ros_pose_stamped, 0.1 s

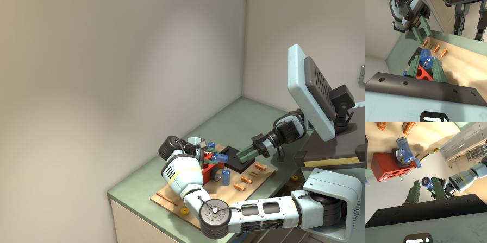R 432 73 1035, 59 72 -36, -71 67 20, 32. L 505 158 1062, -41 -76 -51, -30 64 -71, 32. Base. Camera -108 1240 2031, 48 -69 -54, -83 -56 -3
right_pose: {position: {x: 0.4322, y: 0.0729, z: 1.0349}, orientation: {x: -0.274, y: 0.779, z: 0.296, w: 0.480}}
right_gripper: {position: 0.0320}
left_pose: {position: {x: 0.5047, y: 0.1584, z: 1.0625}, orientation: {x: 0.048, y: -0.869, z: 0.421, w: 0.257}}
left_gripper: {position: 0.0318}
base: {forward: 0.0000, left: 0.0000, turn_left: 0.000}

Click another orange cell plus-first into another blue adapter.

right_pose: {position: {x: 0.4251, y: 0.0647, z: 1.0179}, orientation: {x: -0.204, y: 0.850, z: 0.234, w: 0.426}}
left_pose: {position: {x: 0.5189, y: 0.1483, z: 1.0615}, orientation: {x: -0.004, y: -0.922, z: 0.329, w: 0.204}}
left_gripper: {position: 0.0002}
